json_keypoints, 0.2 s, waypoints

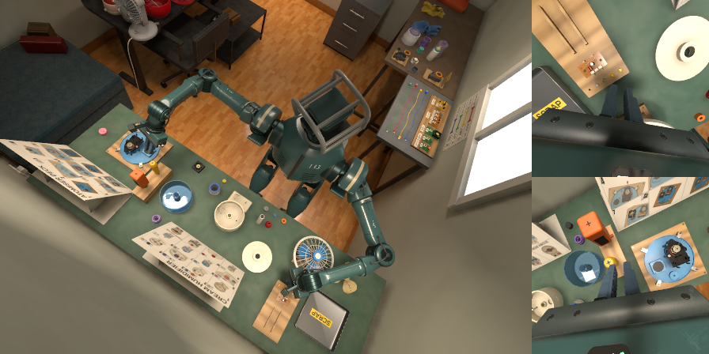R 397 -552 252, 43 -9 -90, -21 -98 0, 13. L 501 254 104, 8 -10 -99, -72 -70 1, 13. Base. Camera 680 -11 1273, -42 -7 -91, -52 83 18
{"right": {"points": [346.0, -540.4, 360.3, 400.6, -535.4, 252.2, 393.5, -567.6, 252.2]}, "left": {"points": [491.0, 265.9, 222.7, 488.8, 242.1, 104.0, 512.5, 265.2, 103.5]}, "base": [0.0, 0.0, 0.000]}

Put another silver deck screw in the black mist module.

{"right": {"points": [356.1, -492.5, 354.0, 421.9, -484.1, 252.7, 417.4, -516.8, 252.4]}, "left": {"points": [511.0, 297.5, 198.2, 501.0, 283.5, 78.3, 526.0, 305.1, 78.2]}}
